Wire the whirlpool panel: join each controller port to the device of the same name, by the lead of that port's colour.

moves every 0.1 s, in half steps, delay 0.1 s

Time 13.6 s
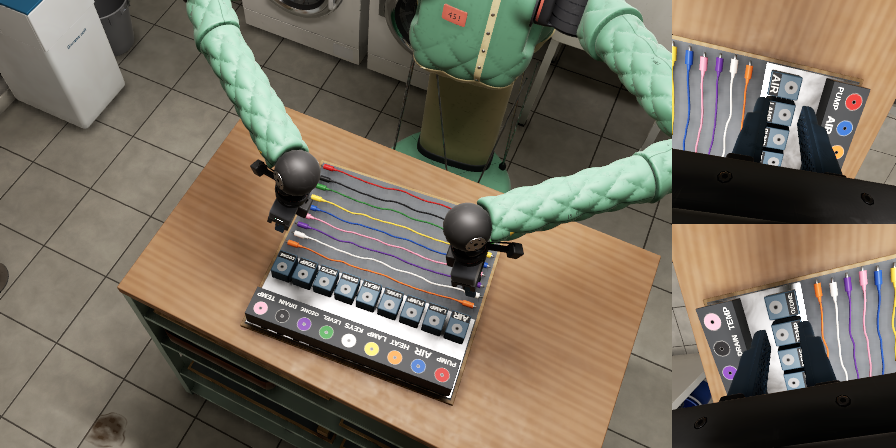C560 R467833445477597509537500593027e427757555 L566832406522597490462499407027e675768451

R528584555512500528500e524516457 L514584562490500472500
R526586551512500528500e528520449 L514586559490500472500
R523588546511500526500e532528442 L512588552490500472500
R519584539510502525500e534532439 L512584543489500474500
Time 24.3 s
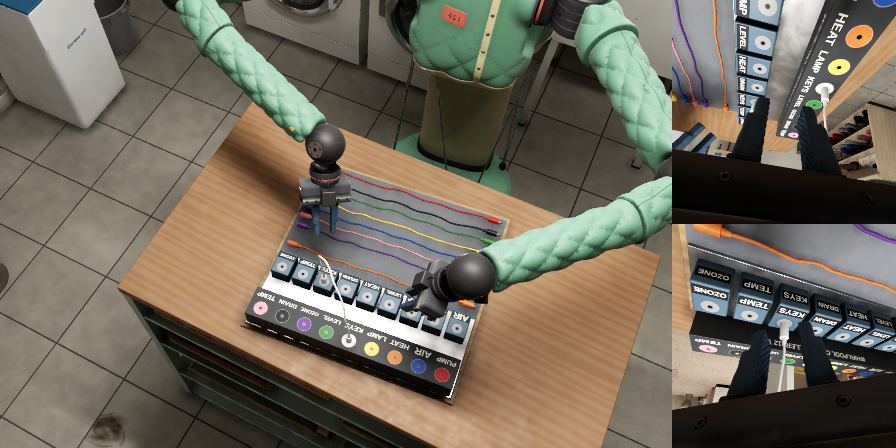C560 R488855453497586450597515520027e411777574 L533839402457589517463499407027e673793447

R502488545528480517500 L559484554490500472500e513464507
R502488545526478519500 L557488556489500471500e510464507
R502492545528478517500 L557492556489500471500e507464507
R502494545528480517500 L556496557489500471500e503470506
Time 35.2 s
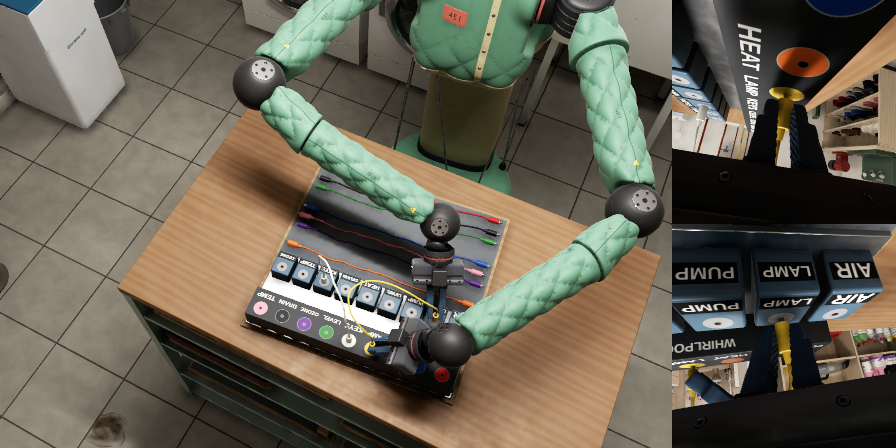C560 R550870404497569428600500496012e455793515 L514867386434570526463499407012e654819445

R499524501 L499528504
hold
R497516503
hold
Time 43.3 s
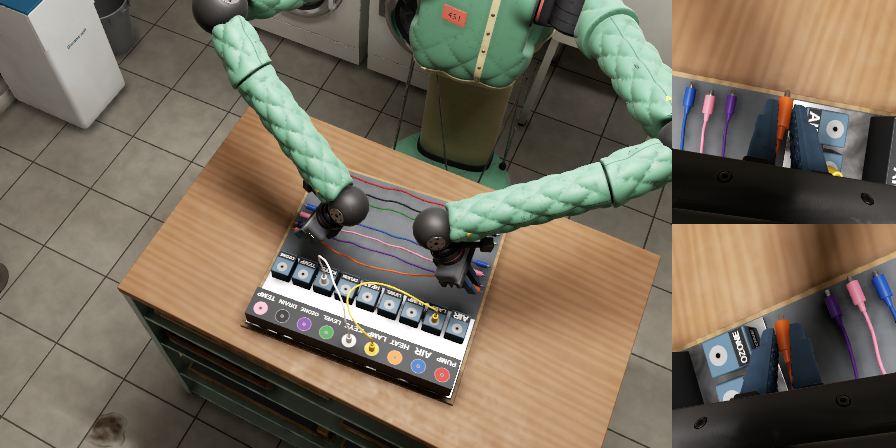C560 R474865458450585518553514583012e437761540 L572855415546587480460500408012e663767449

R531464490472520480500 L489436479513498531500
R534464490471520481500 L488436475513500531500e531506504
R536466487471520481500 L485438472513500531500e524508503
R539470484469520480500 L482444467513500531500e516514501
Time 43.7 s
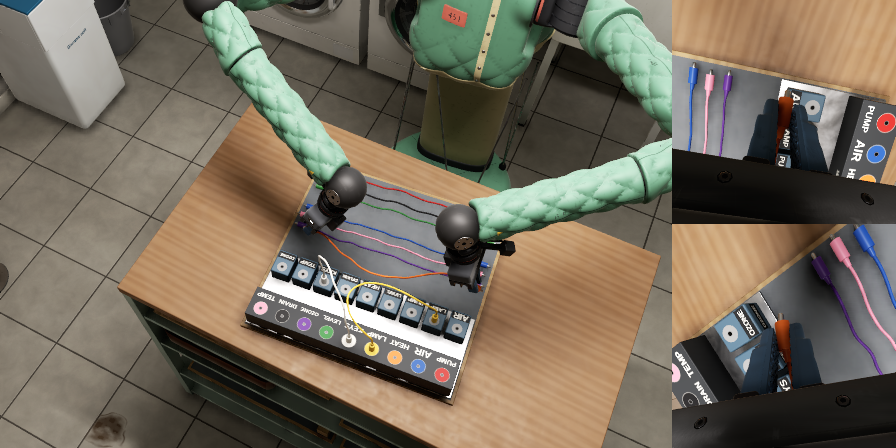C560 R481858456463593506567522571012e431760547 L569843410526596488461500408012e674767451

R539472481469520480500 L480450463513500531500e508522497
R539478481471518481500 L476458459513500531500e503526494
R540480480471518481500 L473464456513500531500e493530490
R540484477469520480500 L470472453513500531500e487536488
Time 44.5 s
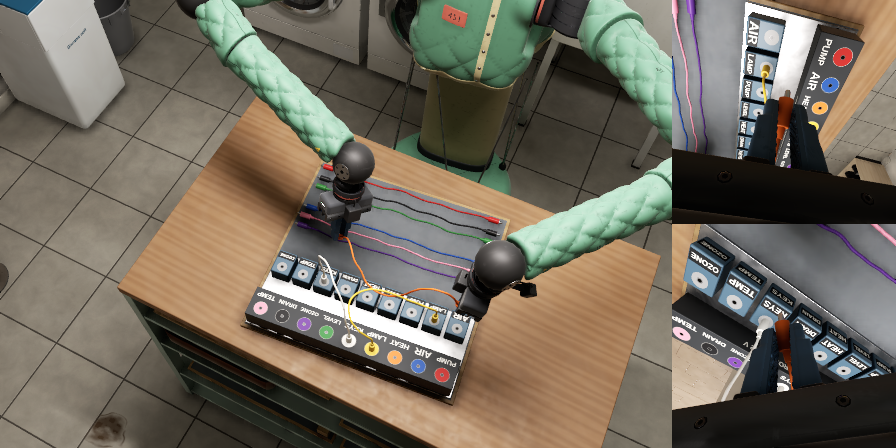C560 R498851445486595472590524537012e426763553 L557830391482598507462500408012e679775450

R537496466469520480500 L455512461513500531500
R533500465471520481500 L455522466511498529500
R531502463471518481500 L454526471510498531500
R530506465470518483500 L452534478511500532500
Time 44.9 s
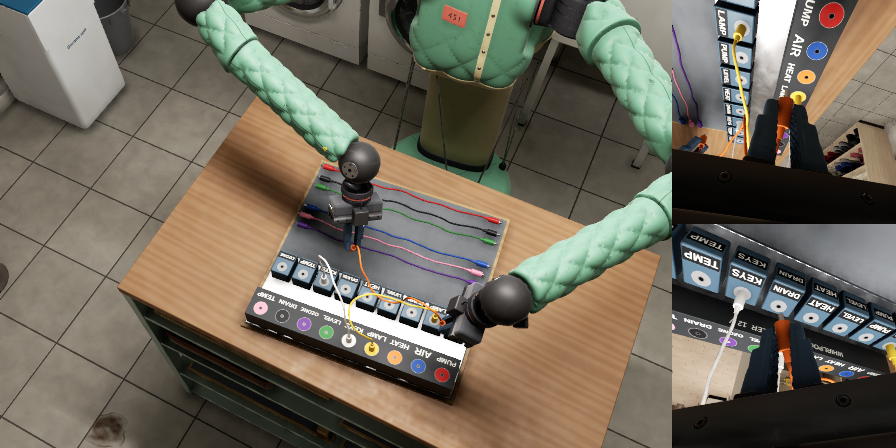C560 R505851438494589454597517520012e425767553 L548834382462591516462501407012e674785448

R528508461468520481500 L451540482513500533500e456570486
R525516455469520480500 L449550488513498531500
R523522451471518481500e511562464 L444558492511498529500
R518526451477514487500 L445564504509500522500
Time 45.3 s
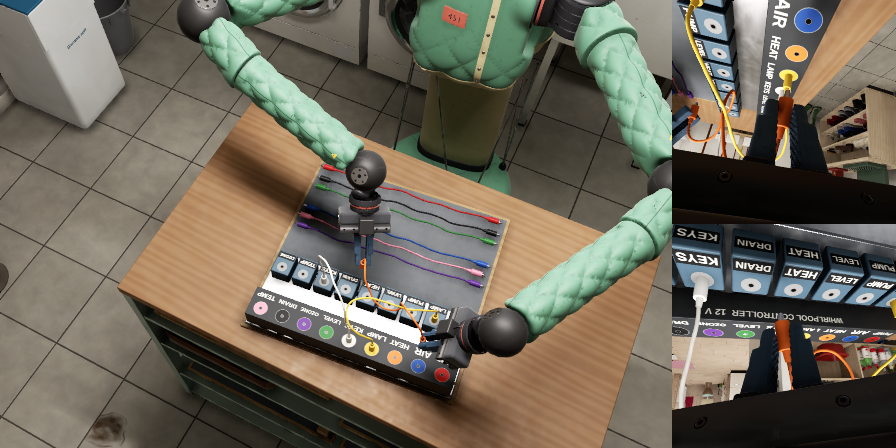C560 R511854428497577437600506503012e425776549 L537844379442578524463500407012e670798446

R514532458484510491500 L454566509506500517500
R507534469491506495500 L464560513
R502528480 L472548512
R502522491 L484532512
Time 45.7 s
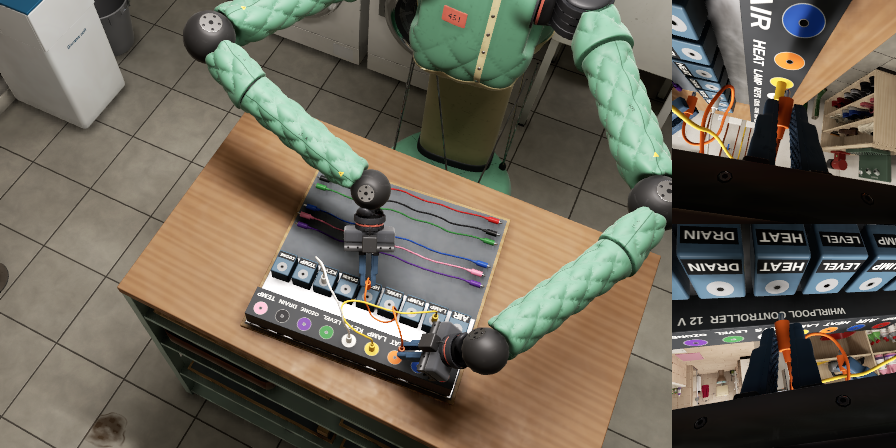C560 R513862419497571430600500496012e427787543 L528858380435571527462500407012e663812445

R500516497 L491524510500500500500
R499508501 L496508507e470512497
L499502504
R500498503499500499500
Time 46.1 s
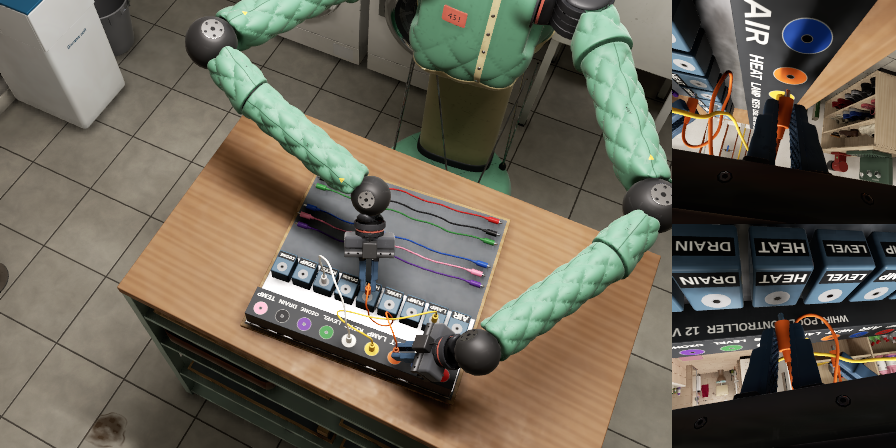C560 R513865419497571430600500496012e428789542 L526862381435571527462501407012e663814445

hold
hold
hold
hold
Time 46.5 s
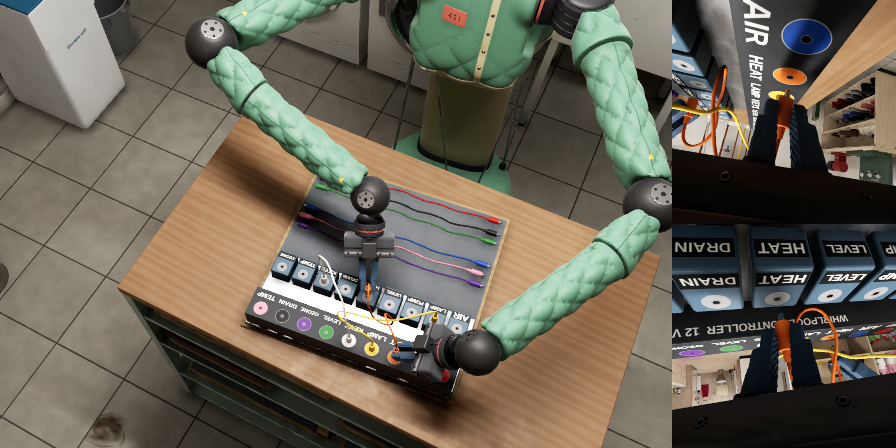C560 R513865418497571429600500496012e427790543 L526862381435571527462501407012e663813445

hold
L499494504
hold
hold
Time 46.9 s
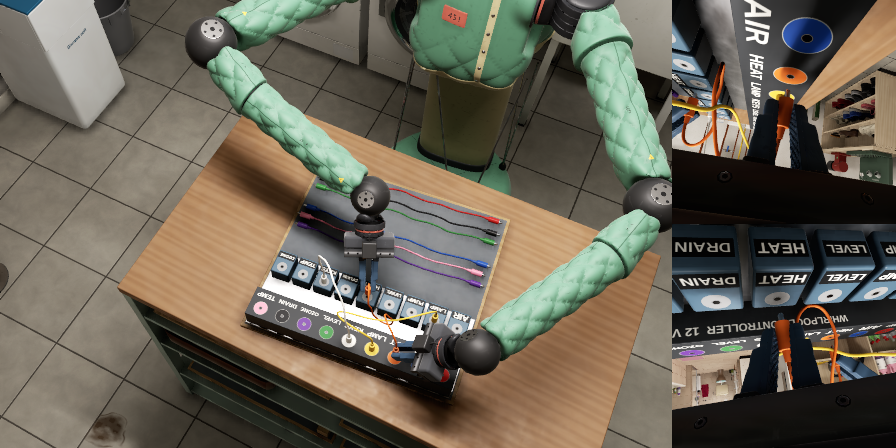C560 R513865418497571429600500496012e427789543 L526862381435571527462501407012e663813445

hold
R500504503 L500504503
R500514503e509510487 L500514503499500501500
R500518503e509512487 L501518501
R500516503 L501518501
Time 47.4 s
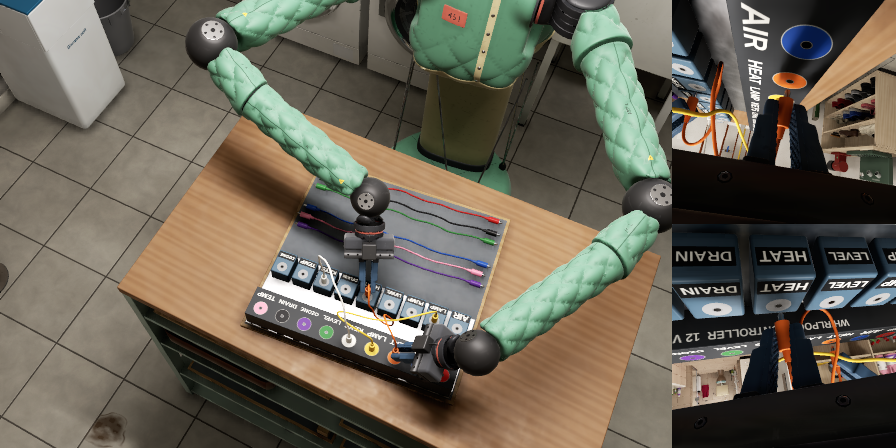C560 R513867419497571429600500496012e427790542 L526864381435571527462500407012e663814445

R500518503 L500516503
R499518501 L499518504
R499524501 L500522503
R499526501501500501500 L499526501
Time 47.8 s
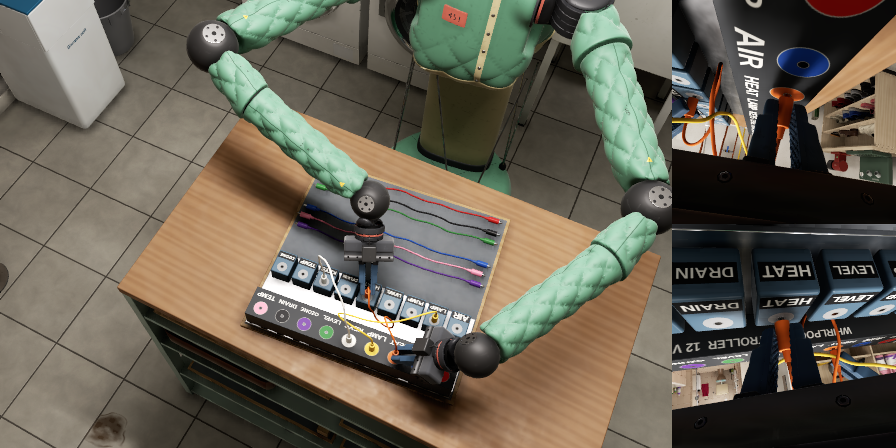C560 R513870419497570429600500496012e428793542 L527867381434570526463499407012e663817446

R499524501 L499524501
hold
L499520504
hold
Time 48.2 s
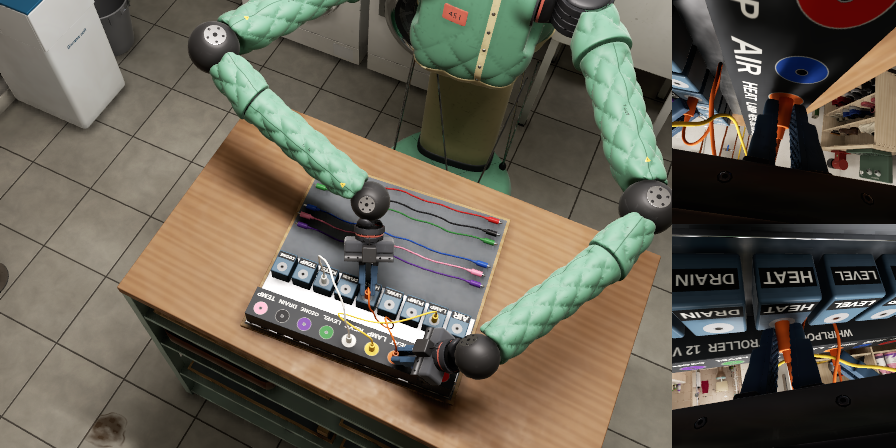C560 R513871419497569428600501496012e428794541 L527868381433570527462499407012e662818446

R500518503 L500518503
R500508503 L500508503e479498497
R500500503504500498515 L500500503500500497515
R502498504 L500498503
hold
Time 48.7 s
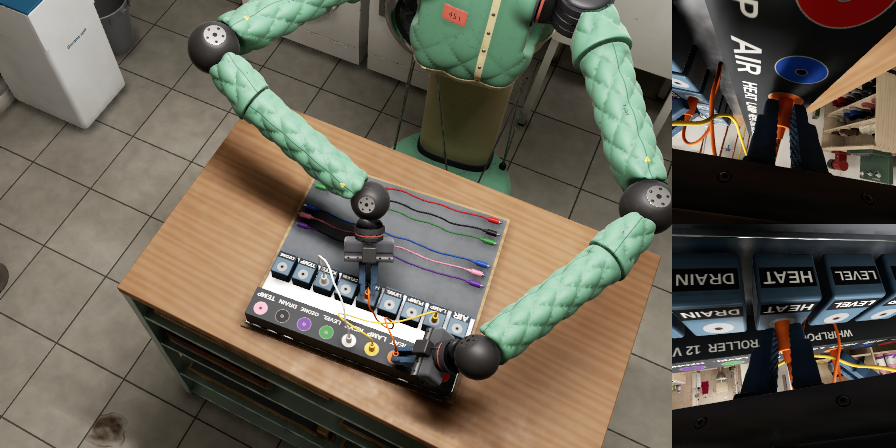C560 R513871419497570428600500496012e428794542 L527868381434570527462500407012e662818446

hold
R500490508 L506486505499500499500
R501482517 L514476502
R501474525e500486503 L527462495
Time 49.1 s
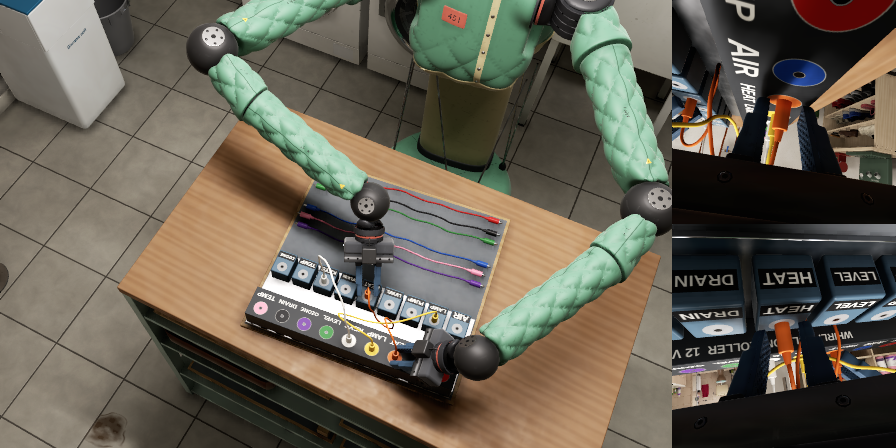C560 R513871419497570429600500496027e427793543 L527868381434570527462500407027e664816446

R499464540501500501500e492478512 L541442494e511480500
R498456552503498503500e484476523 L554424498500500497500
R493450564509492505500e483460530 L560410515495500490500
R487456567517488511500 L561416532492500482500
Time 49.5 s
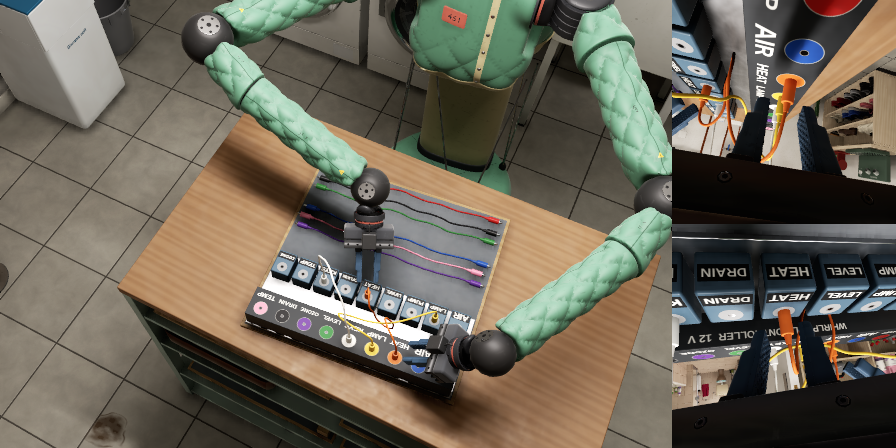C560 R513864426497571430600501497027e424788547 L535857379435571527463500407027e670810446

R483464563525482515500 L556430543490500475500
R483470557528480517500 L549442545490500472500
R481480550528478517500 L540460548489500471500e512444505
R479484549529478519500 L540466551487500469500e509442505
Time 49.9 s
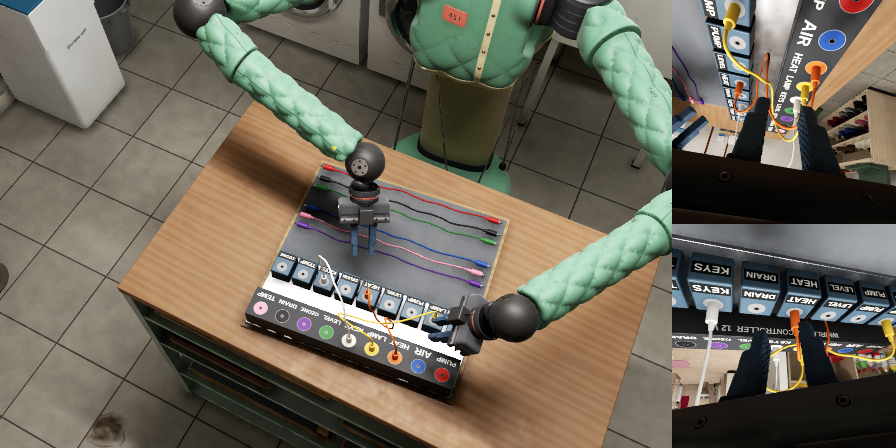C560 R510856439497580440599510509027e422776554 L546843387446582521463500407027e681797448

R479486549529478519500 L538472556489500471500e506448505
R478486550529478519500 L538476559489502471500
R477488549528478517500 L538482562489502471500
R475490551529478519500 L537484564487500469500
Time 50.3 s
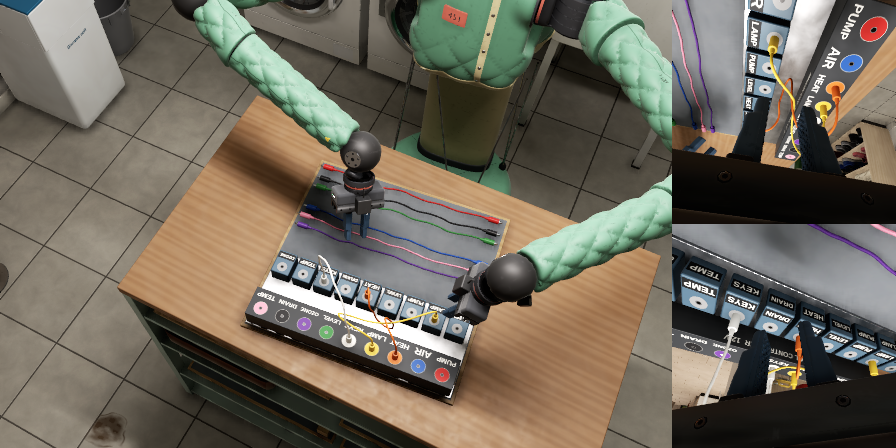C560 R506854449494590457594519528027e422766557 L555837398465593514463500407027e686785451

R475494551529478519500e511476494 L535492565487500469500e495462506
R475496548529480519500e514478491 L534496564489500471500e492464503
R475496548529480519500e512484490 L534502567490500469500e487470502
R475500548529478519500e511488488 L534508567490500469500e484474499
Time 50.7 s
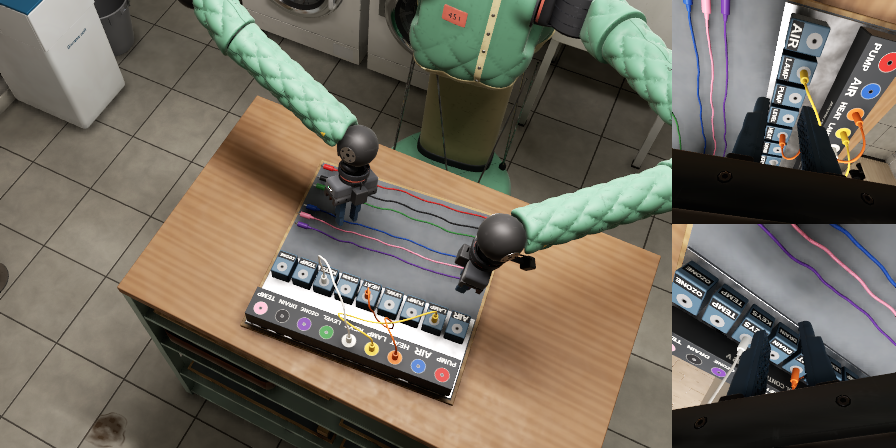C560 R501853459487596475585523547027e423760559 L562836411485599505463499407027e689776453

R474502546528478517500e512490487 L530512565489500471500e480476498
R474504546529478519500 L530516565489500471500e476480497
R474508546529478519500 L528522564487502469500e472482495
R475508542529478519500 L528526561487502469500e466486493
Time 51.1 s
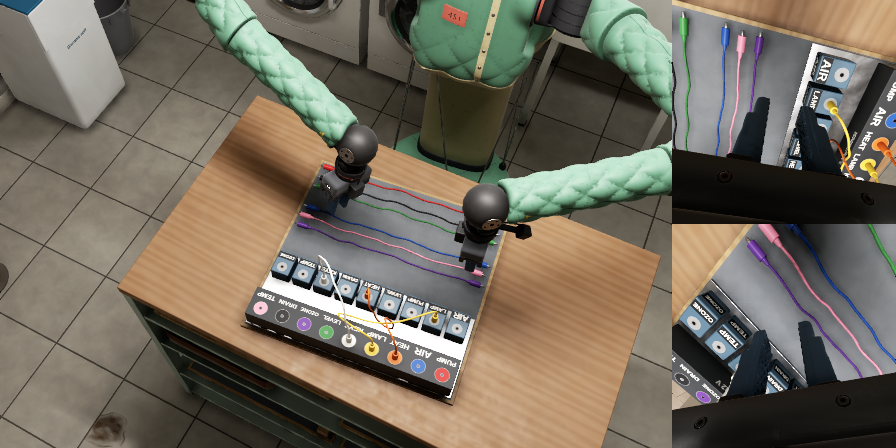C560 R495854468478597492574522564027e425756559 L569839424506600497463499407027e689770454

R476514541528478517500 L525532556489500471500e460490490
R478516539528478517500 L523538551490498469500e453496486
R477522536528478520500 L520544549490500469500e446496485
R479524532528478520500 L519548545489500471500
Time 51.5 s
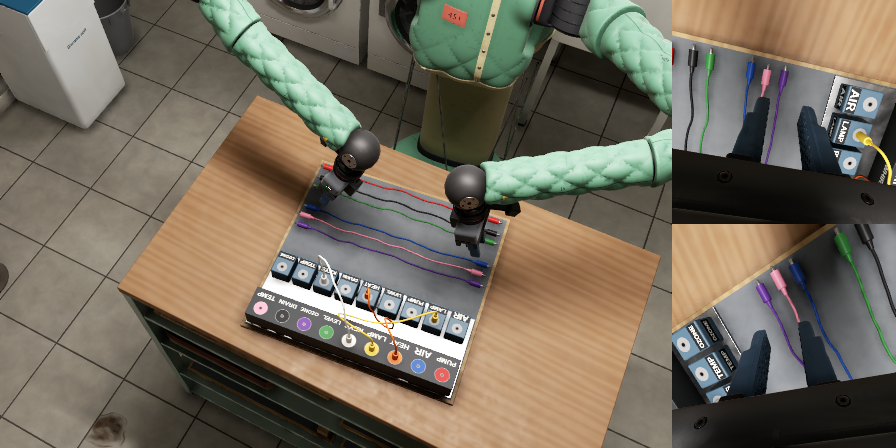C560 R490857476466594507559516579027e428754556 L574846435528595488463499407027e683766454

R481530529526480519500 L516554539488500472500
R486536527528480517500 L514562535488500472500
R488544522523482516500 L511570526492500476500
R493546513517486511500e526526451 L508574521494500480500e436534481
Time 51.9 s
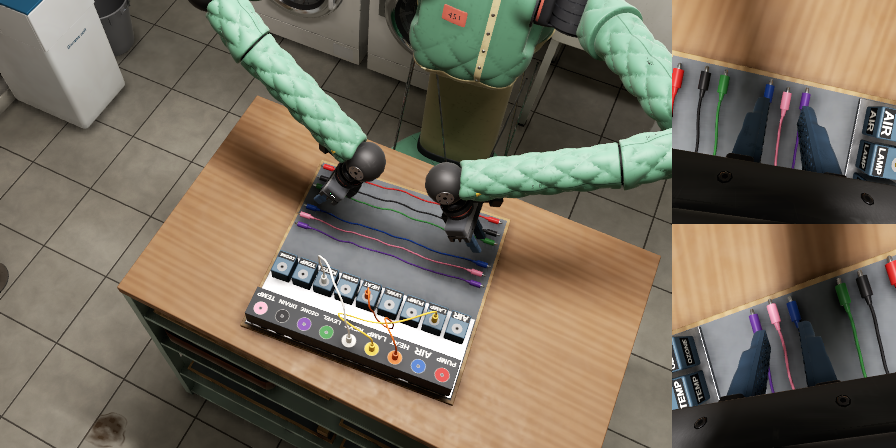C560 R486863482451585518545506589027e432754549 L578858443547586480462499407027e671767451

R495544509510492507500e520526461 L505568513495500487500e448534485
R499536504504496504500e513528468 L503554508497500494500e466532490
R500528506e502538480 L502538504
R503518503e497538486 L502526504
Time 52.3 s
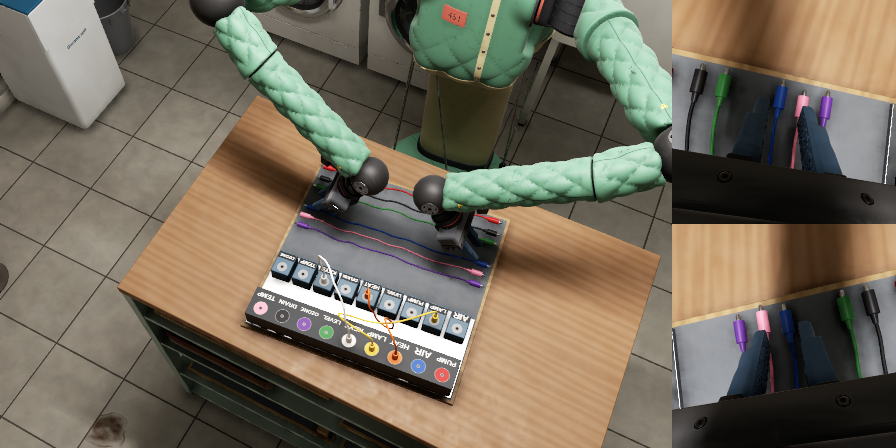C560 R484873484445580522538500593027e436758542 L579872446555580477462500407027e662772448

R501508501500500500500e494530492 L500512503500500500500
hold
R500498503
hold
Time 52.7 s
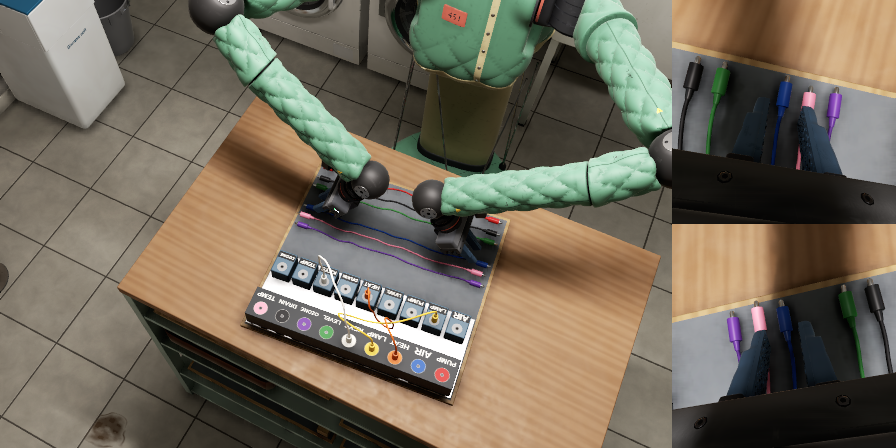C560 R485876484445580522538500593027e435762542 L579876446555580477462500407027e661774447

hold
hold
L501498501
hold
L501498501
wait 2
R490512507503500508492 L513512498497502492492
R482526513506500514500 L522526496492504485500
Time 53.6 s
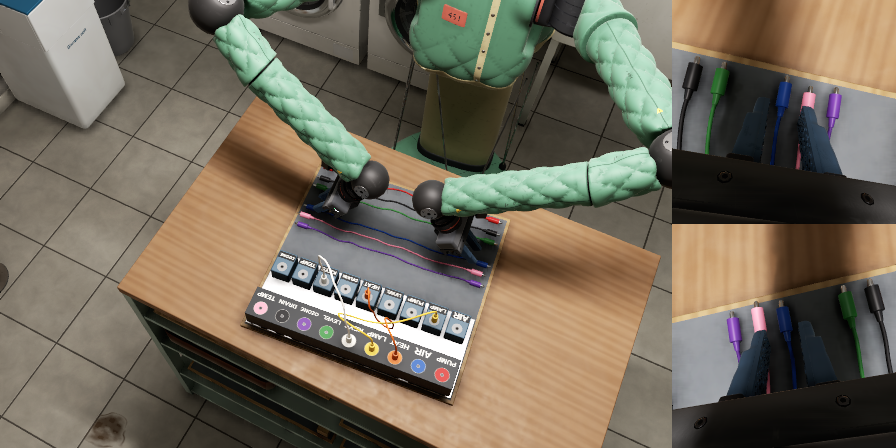C560 R484876484444580522538500593027e435762542 L579876446555580477462500407027e661774447

R479532514506500517500 L524532495492504482500
R481526509505498515500 L520526494494502486500
R486520509503500511500 L515518495495500490500
R495512506503500506500 L511512500497500494500
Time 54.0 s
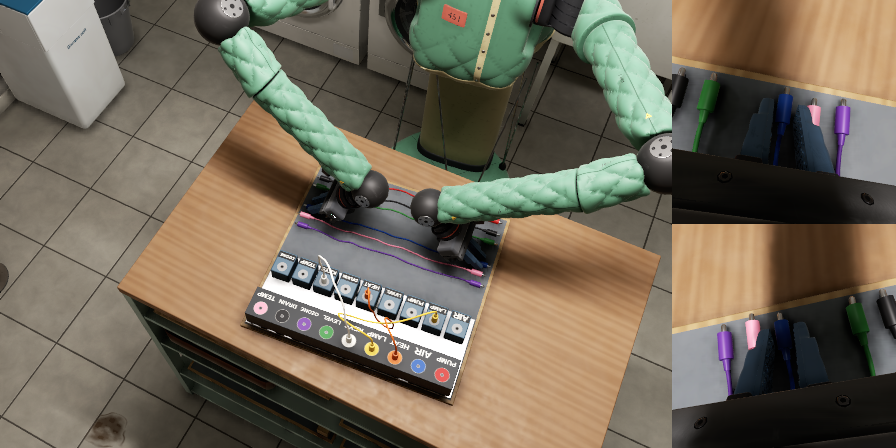C560 R480883486436572526537500593019e438765537 L584883444563572473460500408019e657777446

R499506504
L503502503
hold
R499502501500500500481 L501504501500500500481
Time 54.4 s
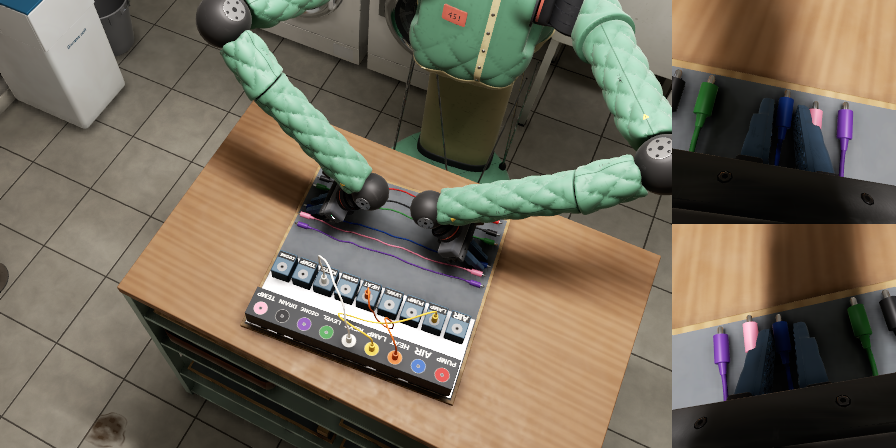C560 R480883487435571526537500593019e438766536 L584883444565571472460499408019e656778446

hold
hold
hold
hold
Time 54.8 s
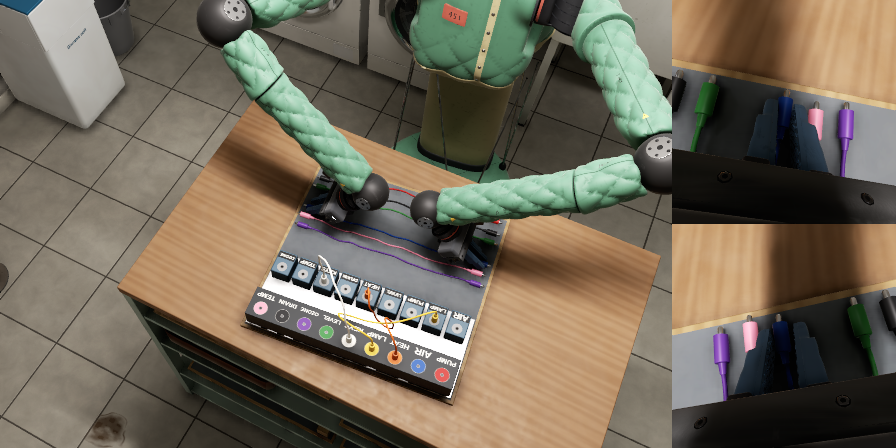C560 R480883487434571527537500593019e439767535 L584883444565571472460499408012e655778446

hold
R499502501
L501504501500500500500
hold
hold
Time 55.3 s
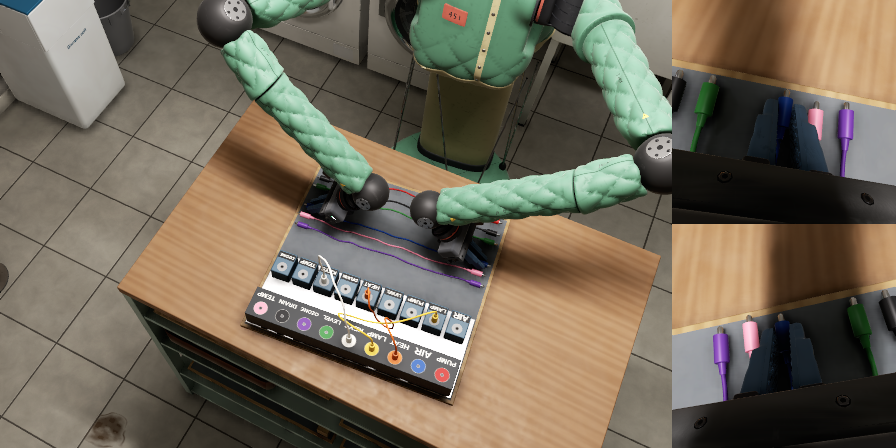C560 R480883487434571527538500593012e439767535 L584883444565570472460500408012e655778446

R501484501 L501484501
R506464500499502499500 L501462501502500504500
R515440495493504496500e500470511 L500430500503500508500e524464509
R527426492487508493500e501464514 L500410500503500511500e536454514
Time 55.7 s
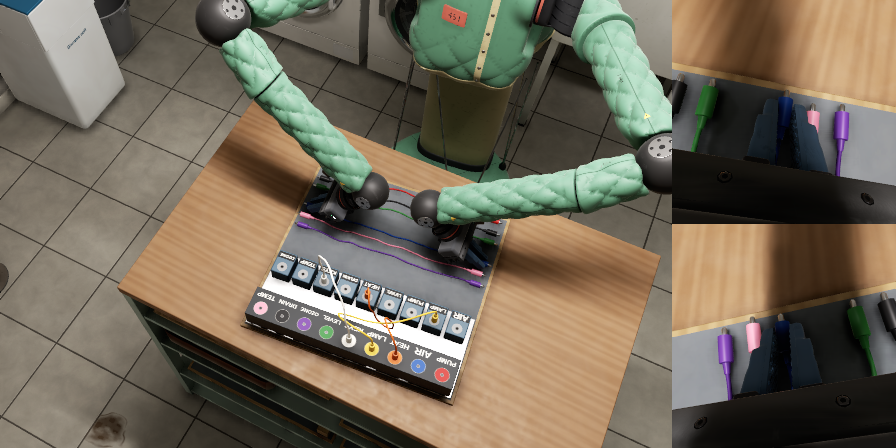C560 R480881486435571527538500593012e438765537 L584881443564571472460500408012e657776447

R538420483481512488500e498468517 L498398496508500518500e553456516
R547430475478516485500 L497402489511500524500e566470517
R552444467474518484500 L494414480512498528500e566480517
R554456462472520483500 L492424473512498528500e562490516
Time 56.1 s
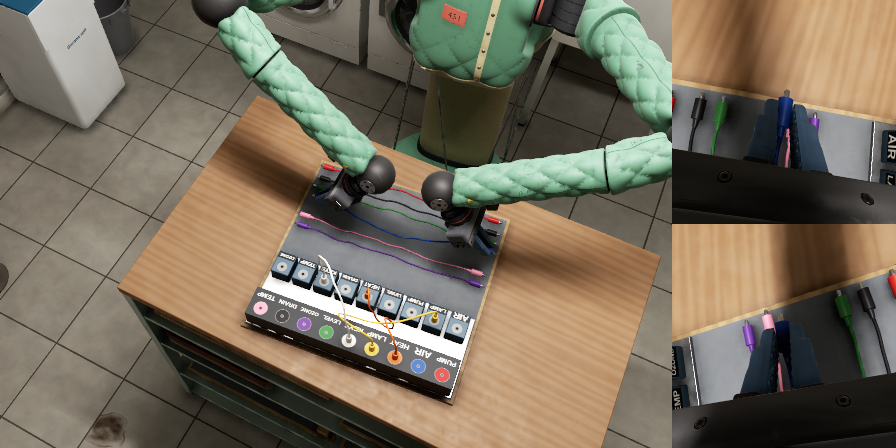C560 R487866483442579522545508589012e437756542 L584861442555580476460500408012e669766450

R554464460472520480500 L489430468511500529500e557496515
R558468458472518480500 L486432465511500529500e553502513
R559472457471518481500 L486438462513500531500e544508511
R559474457471518481500 L484444458511500529500
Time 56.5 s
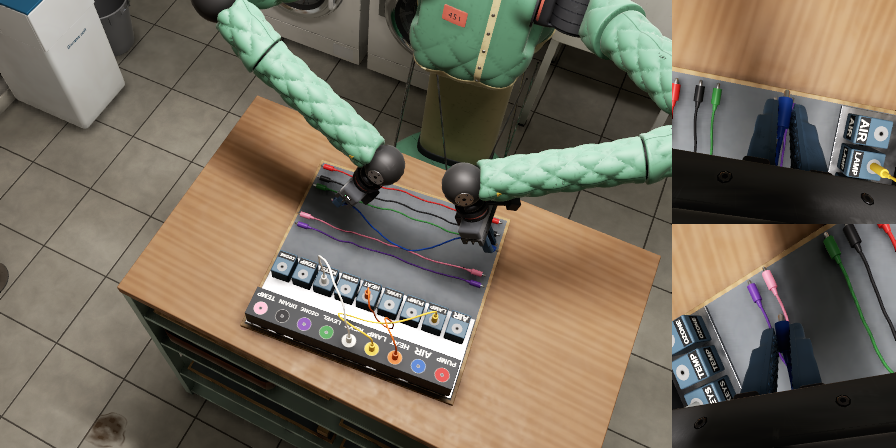C560 R498858474456589513559518579012e437755543 L581847435537591484461499408012e683763455

R560476452471520481500 L481446450511500529500
R560482452471520481500 L479454446511500529500
R562486448471520481500e515516475 L475460442513500531500
R562486448471518481500e516514474 L474468440511500529500e503524494
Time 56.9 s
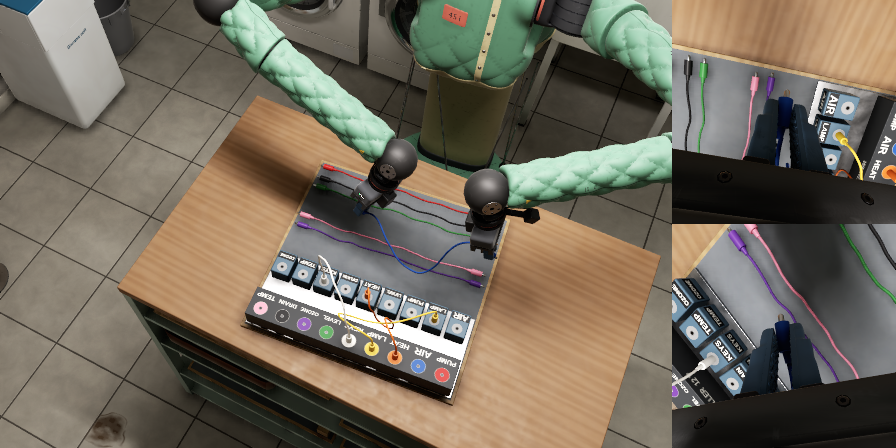C560 R511854464469595499572524565012e438756541 L578836425517598492461499408012e692765457

R561486445471518481500e517518472 L472472436511498529500e493526490
R557488447471518481500e516522471 L471476438511498529500e487530488
R560490444471518481500e519526468 L468482435513500531500e482538484
R559492445471518481500e520526467 L466488436511500529500e477540484
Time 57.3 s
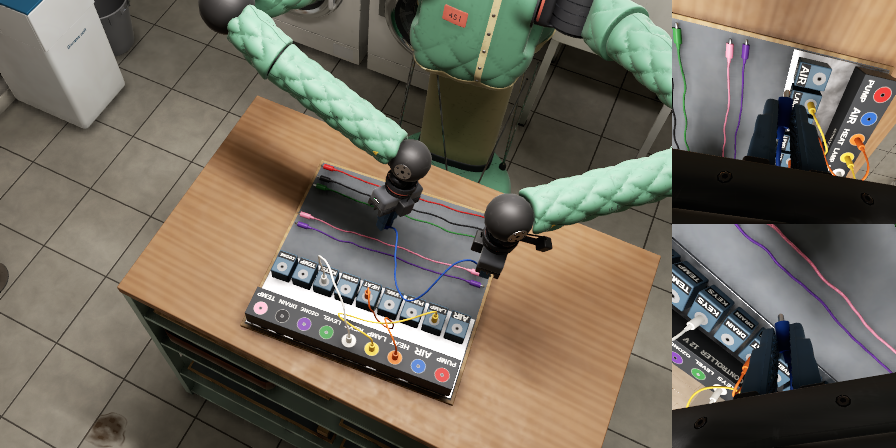C560 R524852452480596483583526549012e441758536 L572830411496600502462500407012e693770456

R559496442471520481500e523530467 L463496436511500529500e474548478
R557496441471520481500e525530464 L462502438511500529500e468550479
R556498440471518481500e527534462 L462508438511500529500e464552477
R554498441471518481500e527536462 L461512439510498531500e460552479
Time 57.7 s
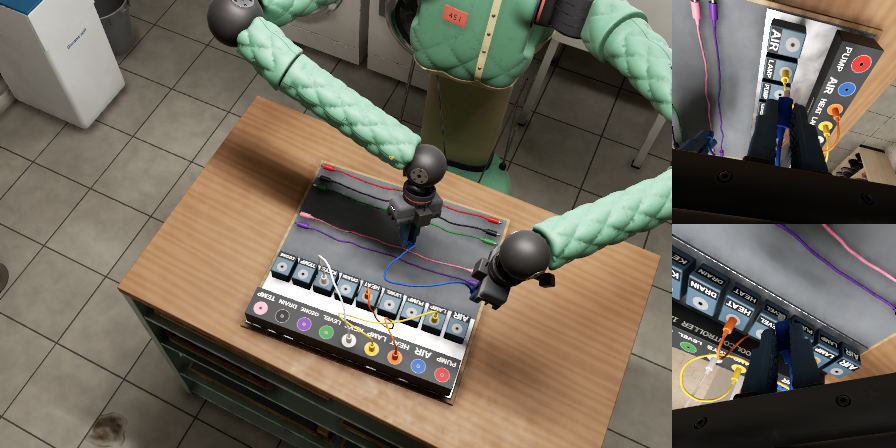C560 R537851439489593466592523531012e446761530 L565830397475596511462500408012e690778453

R553500440469518480500e528540461 L458520445510498531500e457558479
R551502438469518480500 L457524449511500529500e454566479
R550506437470518483500 L456532454511500529500e447568478
R547508434471520484500 L454540458511498529500e447574481
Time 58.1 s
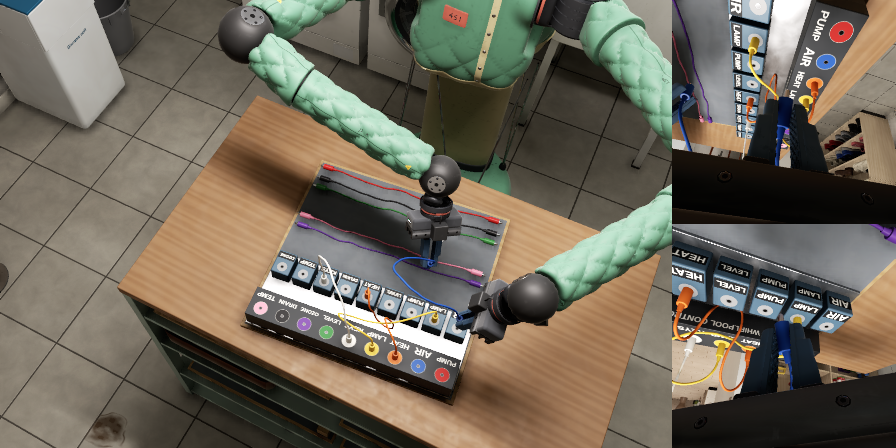C560 R549851424496584446598513513012e453768522 L556835383453586519462500408012e683791449

R549514429472518483500 L449554464511498529500e441580481
R548516422474516484500e527542468 L448562471510500525500e434578483
R541526426481512488500e549570453 L451570482506500520500e439572487
R530532438487508493500e548570457 L459566495505500513500
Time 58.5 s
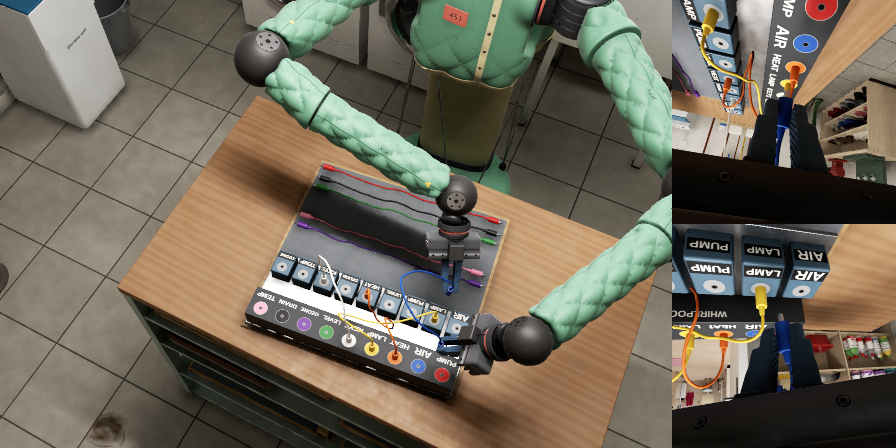C560 R559855408498573432600502499012e462778513 L545848375438574526462500407012e674804447

R518534454 L469556501
R506530470 L478546507
R501526487 L488532508
R500518497 L492520509
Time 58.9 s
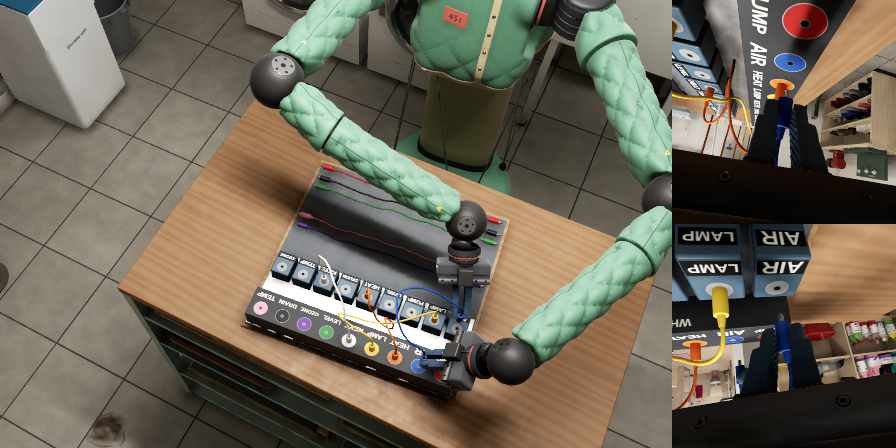C560 R563862399497571430600500496012e466785509 L540859375435571527462500407012e671810446

R499510501 L496510507
hold
hold
hold
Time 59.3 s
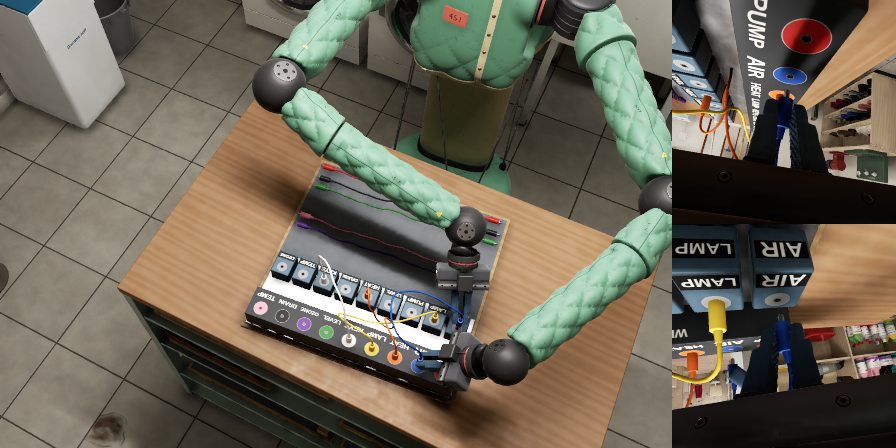C560 R563865398497571429600500496012e467787508 L539862376435571527462500407012e670812446

L500496503
hold
hold
R496496504 L499496504
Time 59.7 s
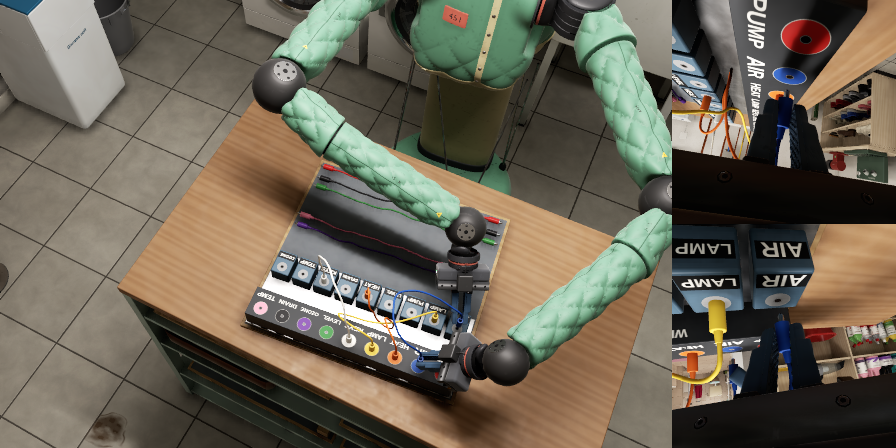C560 R563865398497571429600500496012e467787508 L539862376435571527462500407012e670812446

hold
hold
R500496503
hold
R500500503 L499500504
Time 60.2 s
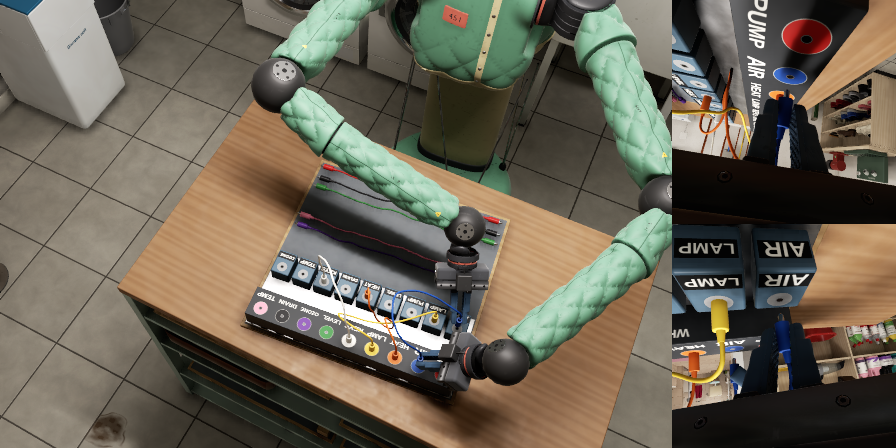C560 R563865398497571429600500496012e466787509 L539862376435571527462500407012e670812446

R500508503 L497508503500498500500
R500516503 L497514503
R500518503 L499516501
R500516503e512518490 L500516503e477516498
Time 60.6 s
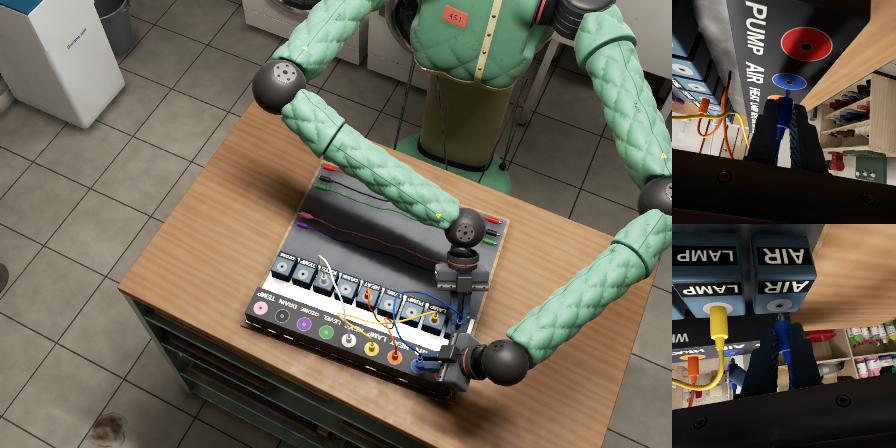C560 R563867398497571429600500496012e467789508 L539864376434571526463500407012e670813446

R500516503 L499518504e474516498
R499518504 L500520503e470520497
R497524503 L499528504e472524498
R499526501 L499530504
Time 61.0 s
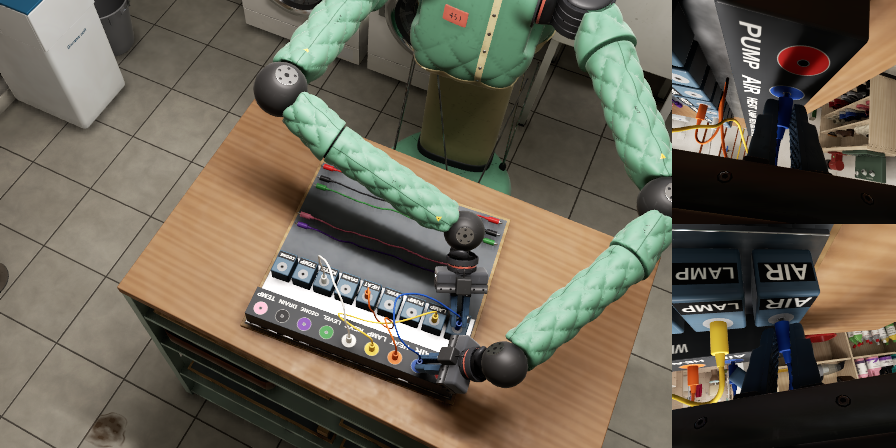C560 R563870398497570429600500496012e467790508 L539867376434570526463499407012e670814447

R499520501
hold
hold
R499508504 L500508503
